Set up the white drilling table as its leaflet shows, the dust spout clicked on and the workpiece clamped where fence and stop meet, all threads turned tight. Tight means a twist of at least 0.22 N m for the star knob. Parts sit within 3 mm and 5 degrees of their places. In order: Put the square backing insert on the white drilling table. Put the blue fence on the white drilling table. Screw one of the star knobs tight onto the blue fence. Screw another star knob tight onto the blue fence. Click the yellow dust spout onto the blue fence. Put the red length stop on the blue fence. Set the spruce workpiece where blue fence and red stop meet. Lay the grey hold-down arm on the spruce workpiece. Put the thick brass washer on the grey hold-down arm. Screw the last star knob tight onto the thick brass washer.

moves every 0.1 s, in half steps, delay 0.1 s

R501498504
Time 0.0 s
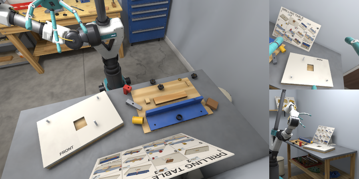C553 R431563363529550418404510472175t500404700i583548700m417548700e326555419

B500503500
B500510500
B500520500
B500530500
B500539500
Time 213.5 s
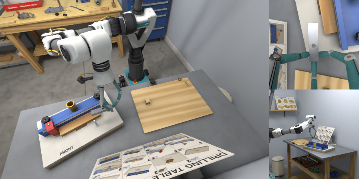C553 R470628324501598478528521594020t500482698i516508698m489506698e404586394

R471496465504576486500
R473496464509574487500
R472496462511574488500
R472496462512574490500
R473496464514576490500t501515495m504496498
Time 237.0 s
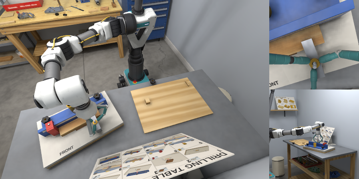C553 R451651314499600501596502471025t500482666i517510667m483509666e408594389

Rt500498501i502501500m496503501
Rm497503502
Rt500500501
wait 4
R503486503m499501502
R506472507498498501500t500497500i503502500m496503502
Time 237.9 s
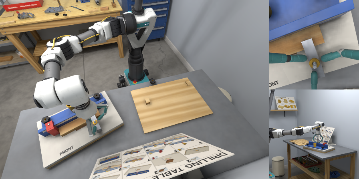C553 R451651314499600501596502470037t500475668i521512667m478513667e408594389

R513450515494492500500t500496500i504502500m495503501
R520434525490482501500m498501499
R530434537484468503500m500499499
R539444547480454504500m501499499
R547462555478442504500
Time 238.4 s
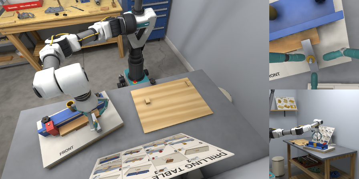C553 R455641317498600494598501482045t500471668i525514667m474515668e404591392

R551476560477434507500
R554490563478428509500
R556496563478426511500
R556496565479426512500e473504522
R556498565479428512500e475502522
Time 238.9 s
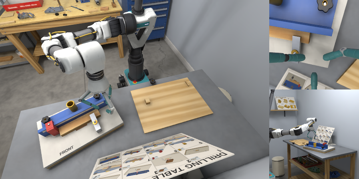C553 R466638328500597477595508530045t500471668i525514667m474515668e398592397

R556498565484428515500
R556500563486426517500
R558498562490424517500
R560498564495424518500
R561498566497424520500
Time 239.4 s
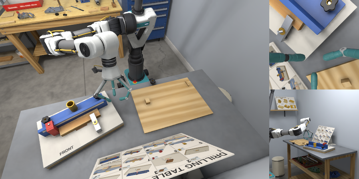C553 R478637340504594466565523573045t500471668i525514667m474515668e397591399

R560498564498424521500
R558498562498424521500e517490487
R558496562497424520500e521484488
R558496562497426520500
R560496562497424520500
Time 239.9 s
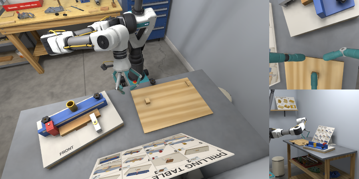C553 R490638353508594468513531594045t500471668i525514667m474515668e401588395

R560498564497424520500
R562498563497422520500
R560498562497424518500
R560498562499424517500
R557498558501426518500e537490477
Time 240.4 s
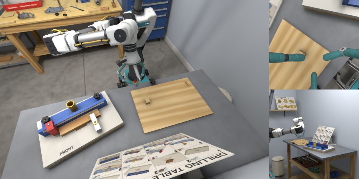C553 R503637365511595471458531585045t500471668i525514667m474515668e409586390

R556500557506426519500e545490474
R556504555508426521500e550490473
R554512551512428519500
R551524547512428519500
R548536544514428519500
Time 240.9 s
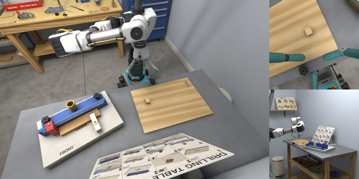C553 R514639377510598482416519552045t500471668i525514667m474515668e421584384

R546542543514428519500
R544546543513428517500
R546548543513434515500
R544548543512440513500e558522477
R538540537511456509500
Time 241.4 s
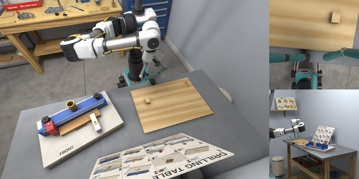C553 R522648386504600494401505509045t500471668i525514667m474515668e432587379

R529530529508470506500
R518516518505484503500
hold
hold
hold
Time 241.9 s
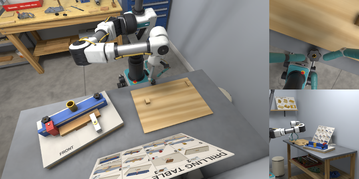C553 R528654391500600500401500487045t500471668i525514667m474515668e441590376

R501502502
R501508502
R502518501
R502528499
R502536501
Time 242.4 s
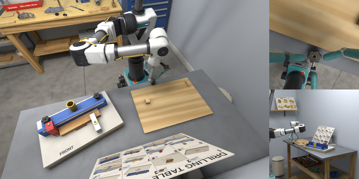C553 R528656391500600500401500487045t500471668i525514667m474515668e441590376

R501540502500498500500
R501538502
R501532502
R501522502
R501512502
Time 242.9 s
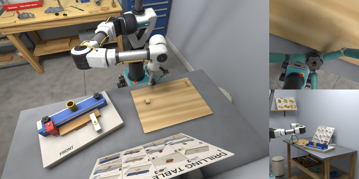C553 R528664391500600500401500486045t500471668i525514667m474515668e441595375

R501506502
hold
hold
Rt500503500i498499500m502498500
Rt500509500i493496500m507496500
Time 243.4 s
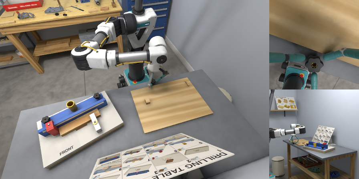C553 R528665391500600500401500486044t500472668i525514667m475514668e440596375

Rt500511500i490494500m511494500
Rt500502499i498499499m503499499
Rt500503497i495498497m505497497
Rt500506495i492496495m508495495
Rt500507497
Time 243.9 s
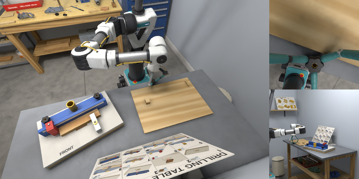C553 R528665391500600500401500486029t500480666i519511666m481511667e440596375

hold
Ri492495497
hold
hold
R498486501498500501500
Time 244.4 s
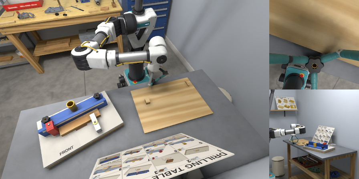C553 R528665391500600500401500486029t500480666i518510667m481511667e440596375

R493474496498498499500
R480452483493490496500
R464436469488480493500
R447420453479466492500e415466531
R433410441471456492500
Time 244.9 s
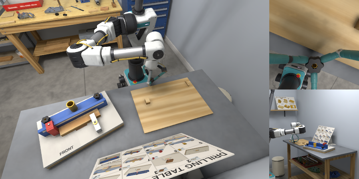C553 R523656385504600494403502477029t500480666i518510667m481511667e432592378

R423406435465448494500
R419408430464446498500
R417418424468444505500
R416430420472444512500
R412452413478444519500
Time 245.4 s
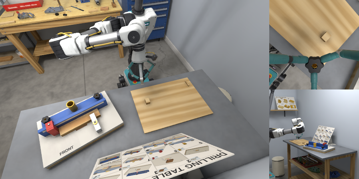C553 R506638369511596474419494442029t500480666i518510667m481511667e412588388

R409470408481444522500
R403484403486446525500e439516541
R402492401489446526500e445514539
R402494399491446528500
R402496399496444528500
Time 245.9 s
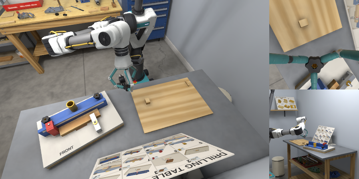C553 R486635348507595469450476417029t500480666i518510667m481511667e400591396

R399496398503444526500
R399498396512444526500
R400500394521442523500
R405506395528442519500
R413516402531448514500
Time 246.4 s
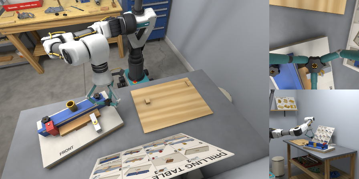C553 R465635326502598481492481402029t500480666i518510667m481511667e400592396

R423524416530456510500t500505499i493495496m508496496
R443526440524468505500
R462524461518480503500
R480514481
R492506494502496501500
